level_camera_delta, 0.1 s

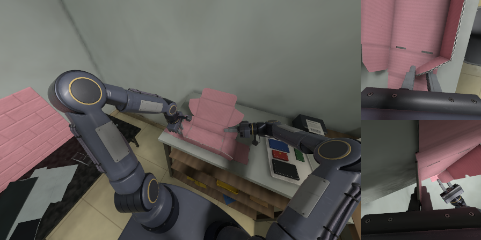R 271 571 433, -88 40 26, -39 -31 -86, 2. L 1 576 433, 28 95 13, -35 22 -91, 23. Base. Camera 619, 0 75 67, 100 0 0

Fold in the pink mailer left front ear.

R499501499500499499498 L531500500484504503499 B500500500
